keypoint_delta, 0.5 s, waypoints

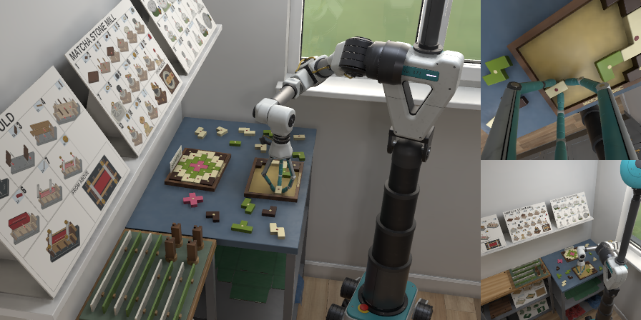R 139 1294 1780, 0 100 0, 94 0 35, 24, tips 0 -19 199, 16 8 200, -16 9 199. Base. Camera 2198, 0 55 83, 100 0 0

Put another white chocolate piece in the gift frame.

R500500500496500498504500502t500498500i502501500m498501500 B500500500
